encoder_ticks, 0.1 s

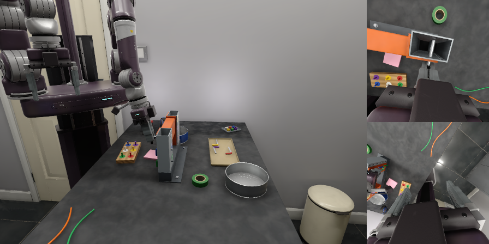R joints -16 -4 14 120 0 50 16, 332 -112 369, 0 0 -100, 0 -100 0, 94. L joints -16 12 45 109 -59 15 123, 369 152 172, 16 18 -97, 76 -65 0, 7. Torso joints 809. Base. Camera 1036 -152 501, -78 53 -35, 56 83 -1
1867,2007,2207,3410,2048,2616,2229,94,1868,2183,2565,3286,1378,2217,3447,7,809,0,0,2048

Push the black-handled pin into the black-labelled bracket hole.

1866,2008,2207,3409,2048,2617,2230,94,1885,2193,2555,3282,1378,2216,3431,0,809,0,0,2048
